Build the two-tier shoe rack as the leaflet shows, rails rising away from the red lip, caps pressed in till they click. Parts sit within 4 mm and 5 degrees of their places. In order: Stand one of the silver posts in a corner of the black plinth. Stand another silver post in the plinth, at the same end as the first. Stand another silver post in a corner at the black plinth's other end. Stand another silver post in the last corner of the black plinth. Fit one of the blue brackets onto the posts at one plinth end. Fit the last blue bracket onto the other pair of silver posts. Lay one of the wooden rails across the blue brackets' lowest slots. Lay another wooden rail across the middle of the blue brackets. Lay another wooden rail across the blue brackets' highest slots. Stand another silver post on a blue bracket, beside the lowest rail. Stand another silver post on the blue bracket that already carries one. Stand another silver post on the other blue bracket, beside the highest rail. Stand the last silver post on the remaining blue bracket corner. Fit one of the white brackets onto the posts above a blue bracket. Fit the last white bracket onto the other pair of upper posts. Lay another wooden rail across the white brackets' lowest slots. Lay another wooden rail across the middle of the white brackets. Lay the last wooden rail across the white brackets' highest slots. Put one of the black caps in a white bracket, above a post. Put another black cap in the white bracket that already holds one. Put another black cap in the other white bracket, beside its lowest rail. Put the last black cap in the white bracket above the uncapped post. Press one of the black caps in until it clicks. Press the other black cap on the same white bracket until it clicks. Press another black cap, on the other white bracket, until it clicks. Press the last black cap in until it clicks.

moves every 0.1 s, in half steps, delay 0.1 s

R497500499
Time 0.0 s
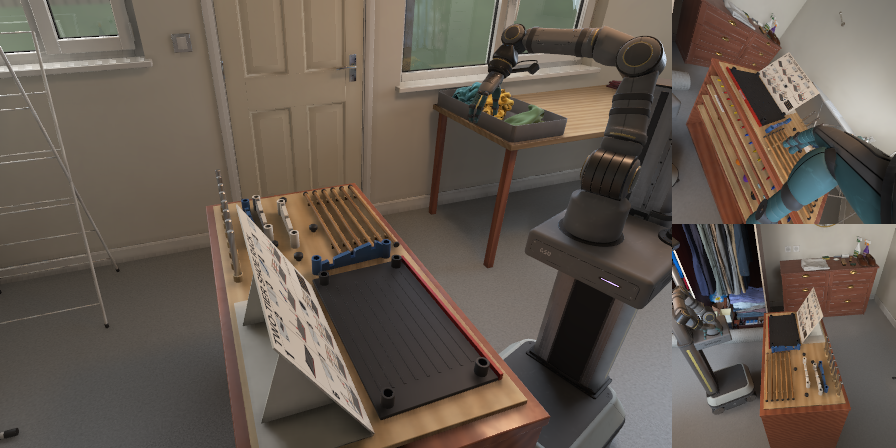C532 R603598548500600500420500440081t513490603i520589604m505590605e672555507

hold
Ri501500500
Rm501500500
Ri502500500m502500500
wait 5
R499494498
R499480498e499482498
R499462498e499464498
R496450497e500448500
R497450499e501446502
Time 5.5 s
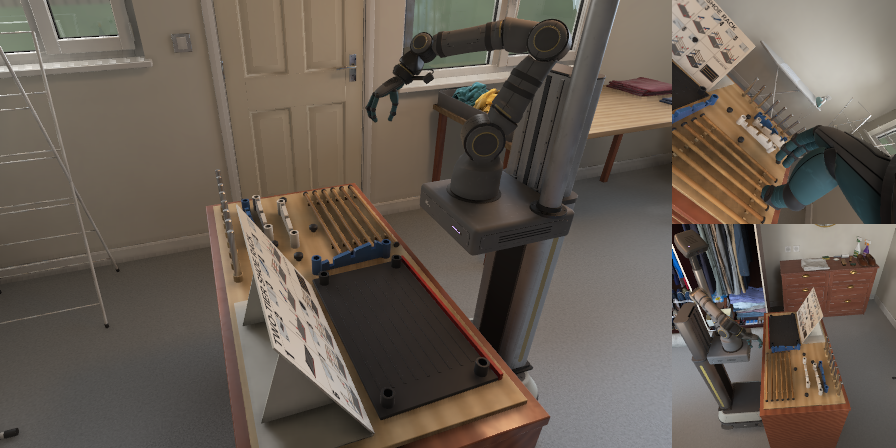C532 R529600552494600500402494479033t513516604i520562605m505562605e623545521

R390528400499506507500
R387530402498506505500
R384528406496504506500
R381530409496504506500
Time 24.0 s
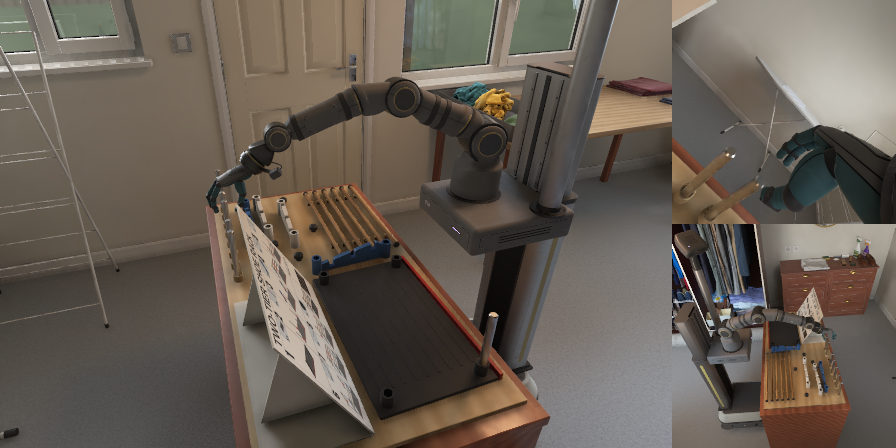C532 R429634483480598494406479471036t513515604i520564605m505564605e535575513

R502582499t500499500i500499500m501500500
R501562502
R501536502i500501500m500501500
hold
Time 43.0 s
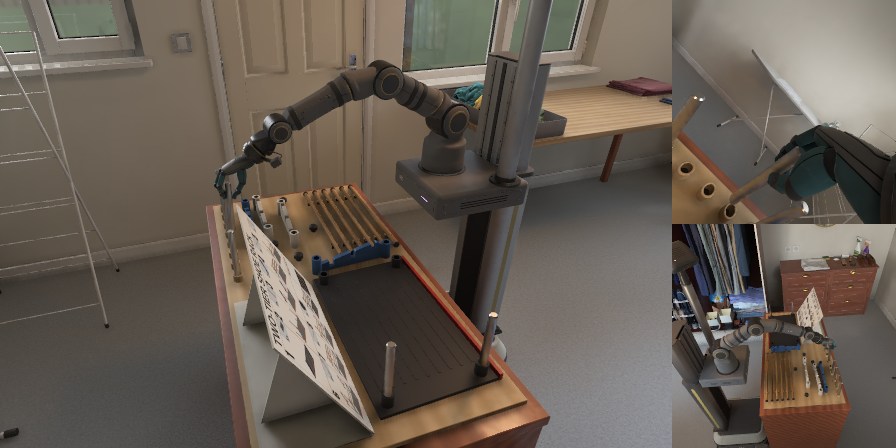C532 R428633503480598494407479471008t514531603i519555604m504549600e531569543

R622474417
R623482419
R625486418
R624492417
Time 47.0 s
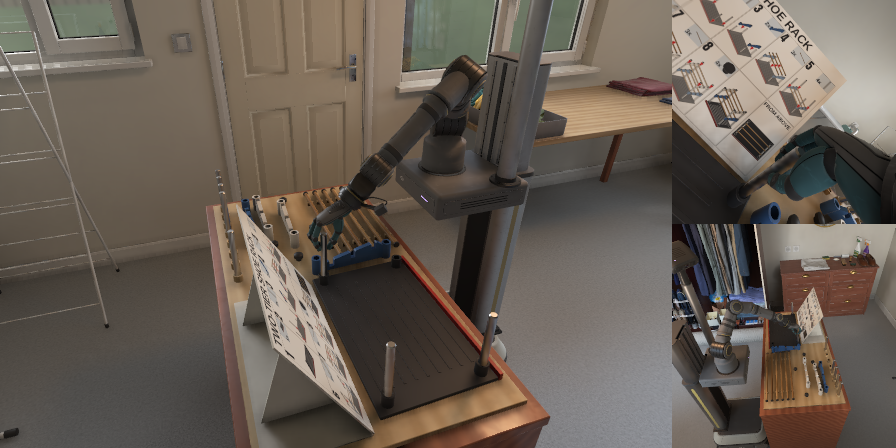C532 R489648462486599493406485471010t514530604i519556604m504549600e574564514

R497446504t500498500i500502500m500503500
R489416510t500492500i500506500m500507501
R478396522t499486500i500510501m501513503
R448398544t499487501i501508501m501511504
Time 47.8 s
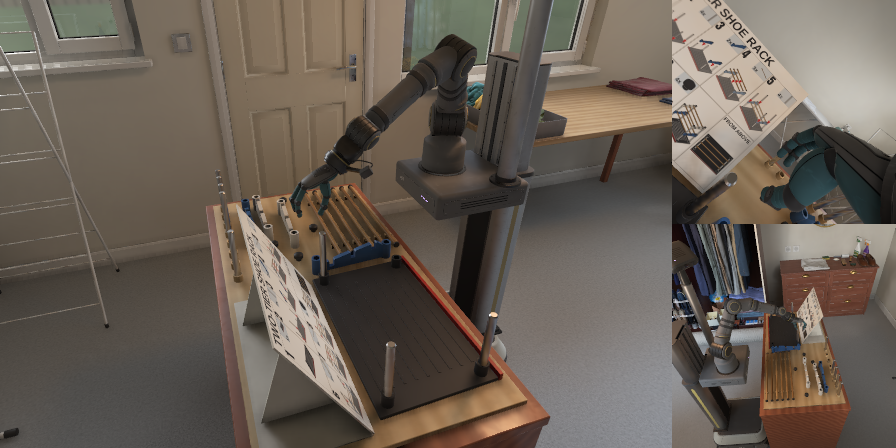C532 R479628471485599494406484471039t512514605i520567605m505564604e568554526

R381482599500500504500m500501500
R381486599
R381492599
R380496600499500503500
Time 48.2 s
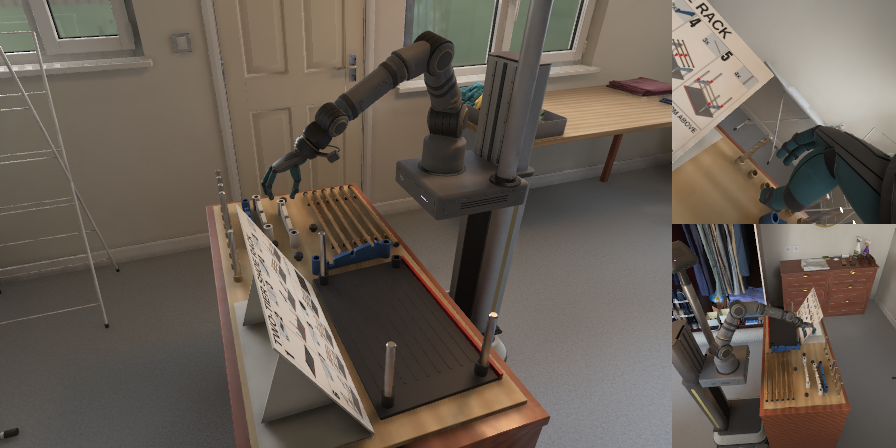C532 R461624485484598494406483471039t512513605i520566605m505566605e556553533

R381500601499500503500
R381504601
R381508601500500504500
R381512599
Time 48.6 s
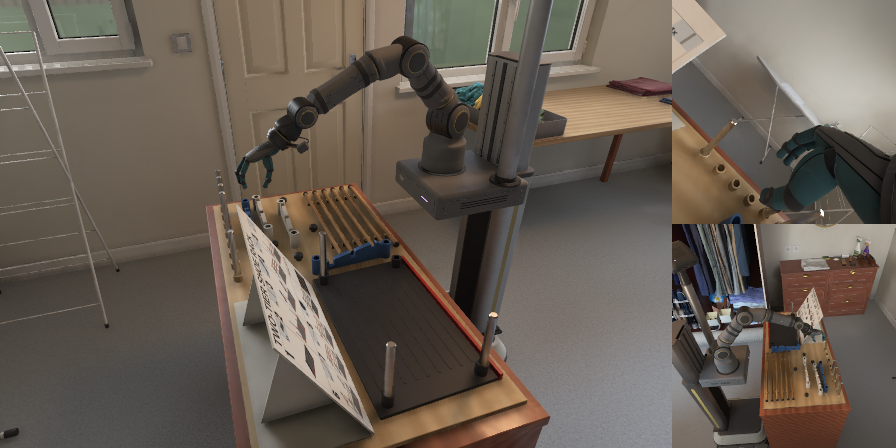C532 R442624501483598494406482471040t512513605i520566605m505566605e542557542

R385518597
R401522584
R420524568499500503500
R447524546
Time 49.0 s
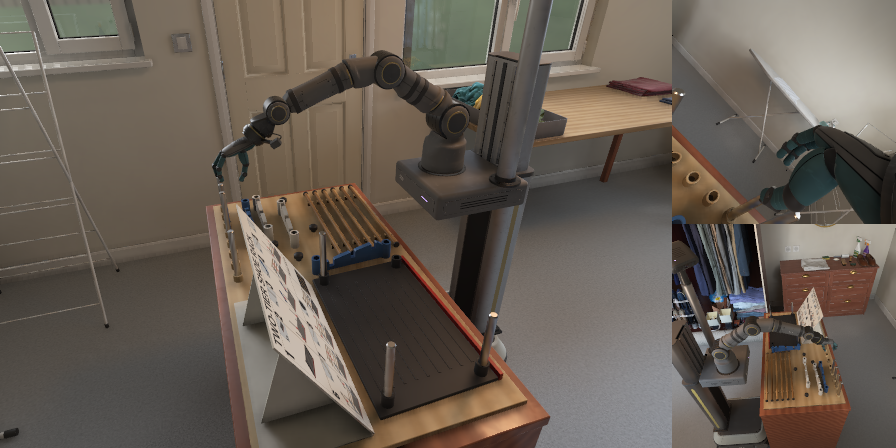C532 R424627516482598494406481471040t512513605i520566605m505566605e529567551

R469520527
R487514513
hold
hold
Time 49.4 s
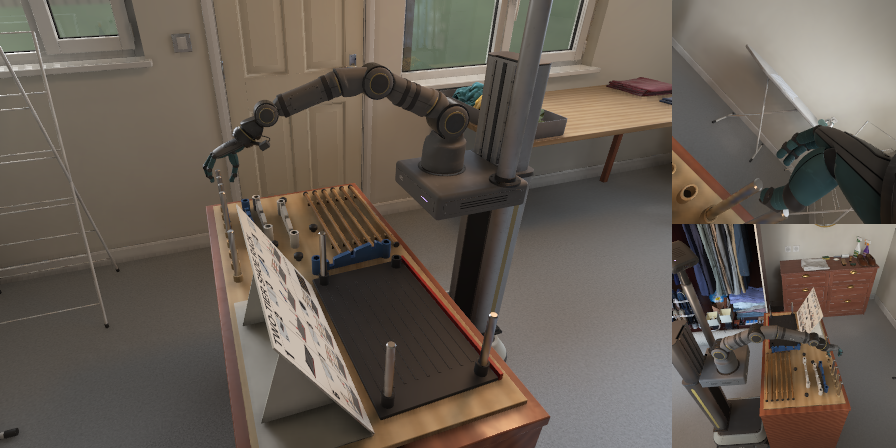C532 R417630522481598494407480471040t512513605i520566605m505566605e524574554

hold
R500500500
hold
R497514499t500502500
R496546497500502500500t501506499i500497500m500498500
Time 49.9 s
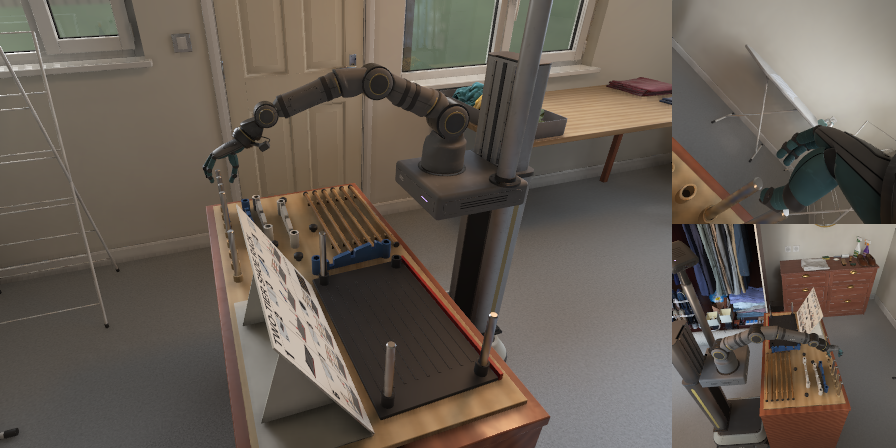C532 R417630522480598494407479471040t512513605i520566605m505566605e524574554

R496578496t500501500i500499500m500500501
R496598497t500504500i500497500m500498500
R497594499t500499500i500499500
R498576501t500499500
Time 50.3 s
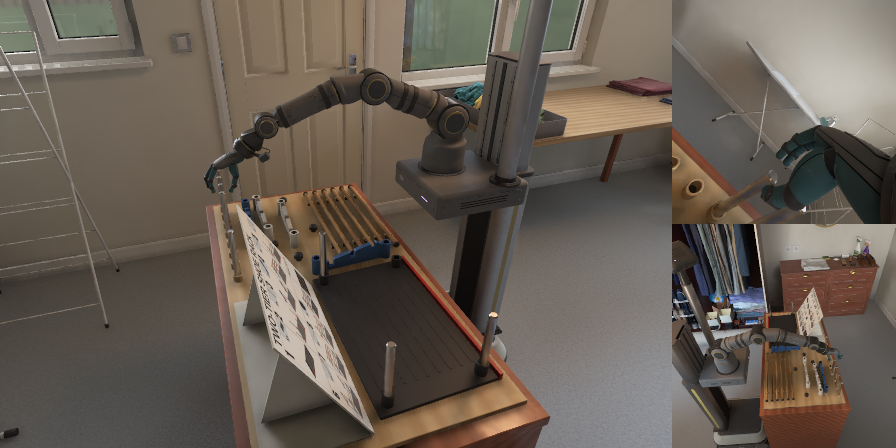C532 R416640521480598494406480471035t513516604i520564605m505565605e522578553

R501552502
hold
hold
R500502500
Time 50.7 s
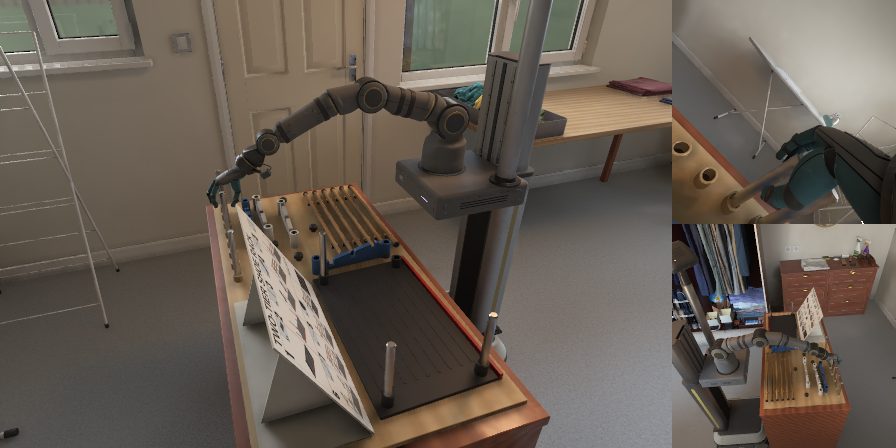C532 R416650521480598494406480471035t513516604i520563605m505564605e521583553

hold
hold
Rt501504500i498497500m498497500
Rt499503501i499498501m498497501
Rt500508499i500495499m499495498
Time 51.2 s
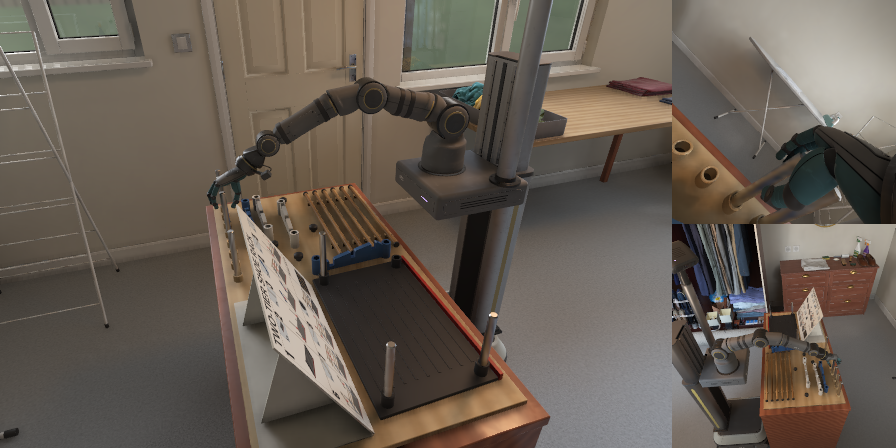C532 R416650521480598494406479471034t513516604i519563605m505563605e520583553

Rt501509499i501495499m500495498
Rt501509499i500495499m500495498
Rt501508499i500495499m500495498
Rt501508498i499495499m500495498
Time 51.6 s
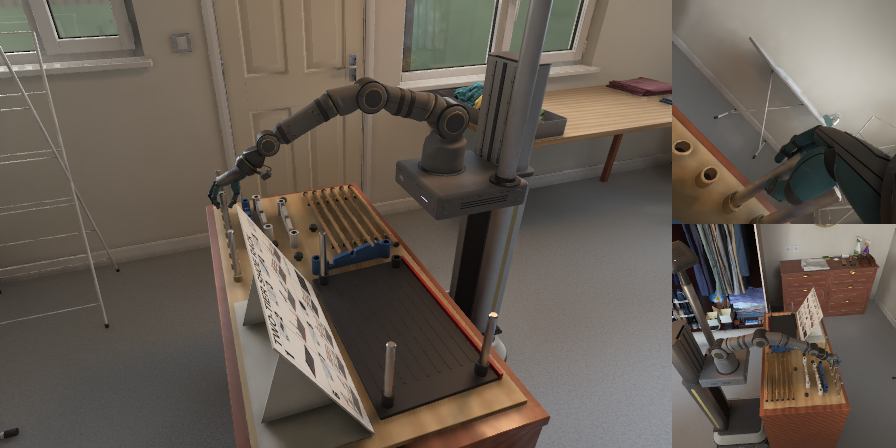C532 R416650521480598494406479471019t513526604i519557605m504557603e520583553

Rt501508498i499495499m500495498
Rt501509498i499495499m500495498
Rt500508498i500495499
Rt499509497i500495498m500495498
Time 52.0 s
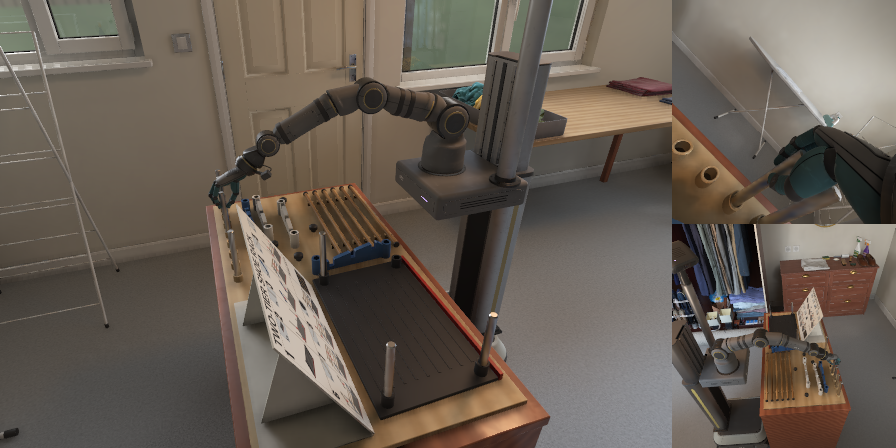C532 R416651521480598494406480471010t514531603i519553604m503553602e520583553

hold
hold
R501492502t500509497i499497499
R501484502
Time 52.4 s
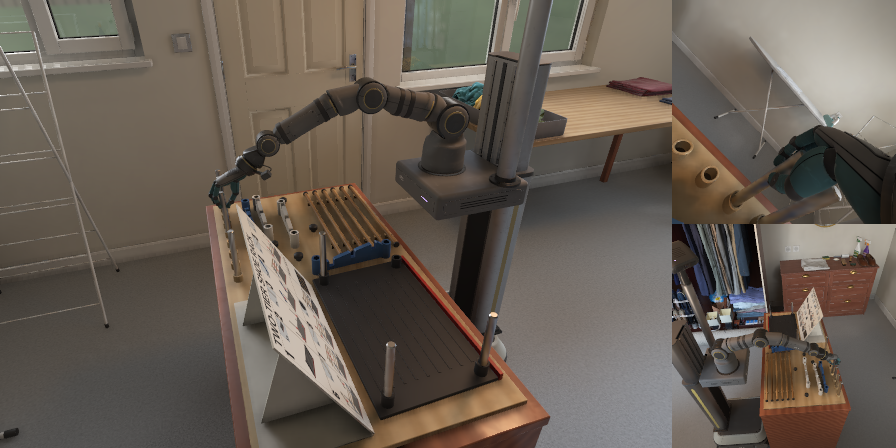C532 R416651521480598494406480471009t514531603i519552603m503553602e520583553

R501466502
R498446501
R498414501
R501386502500502500500
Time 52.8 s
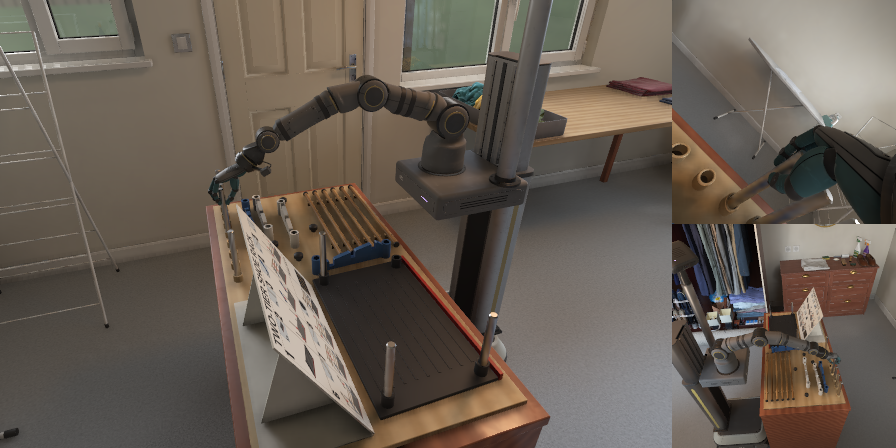C532 R416647521480598494406480472009t514531603i518552604m503553602e521581553

R514366506500504500500
R528368511500506500500
R528404511
R519446506
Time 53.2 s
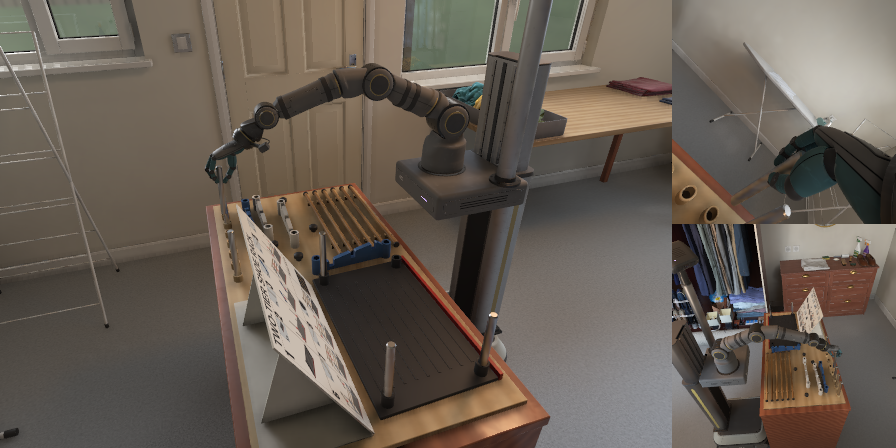C532 R418628522480598494406479473009t514531603i518552604m503553602e525572553

hold
hold
R501498502
hold
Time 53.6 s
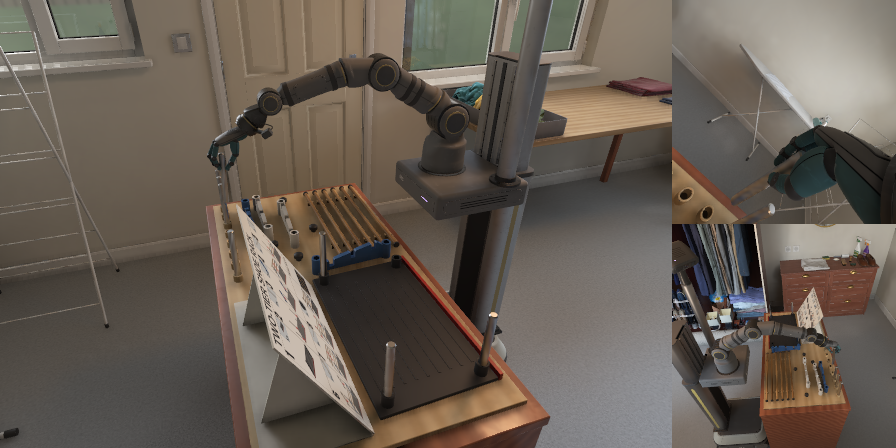C532 R420622522480598495406479474009t514531603i518552604m503553602e528568553

hold
R539482512500502500500
R581466520500506500500
R622456525
R641462524500508500500
